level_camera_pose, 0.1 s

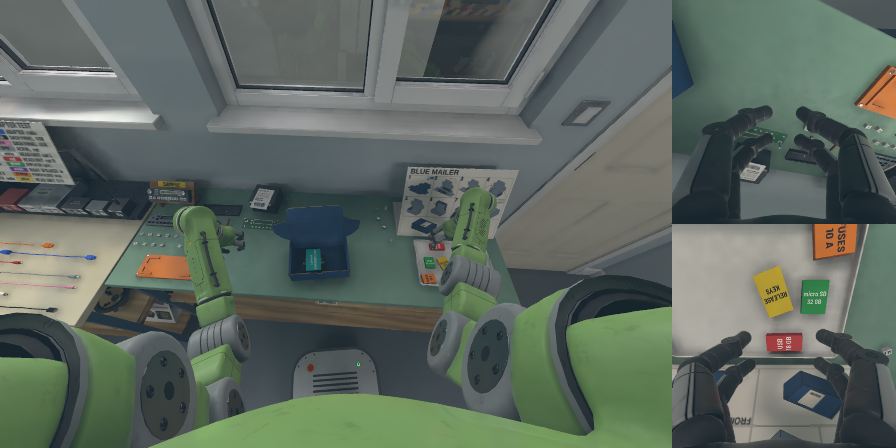R 430 780 435, 0 100 0, -100 0 1, 72, tips 18 -44 146, 18 44 147, -18 44 146, -18 -44 146. L -376 717 390, -6 97 25, -97 0 -23, 26, tips 18 21 147, 18 -21 147, -18 -21 147, -18 21 146. Base. Camera 859, 0 83 56, 100 0 0
R608695359500600500400500501072t500500500i500500500m500500500r500500500 L406679348494597525403500477026t500500500i500500500m500500500r500500500 B500500500

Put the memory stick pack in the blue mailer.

R607697359500600500400500501071t500501500i500499500m500499500r500501500
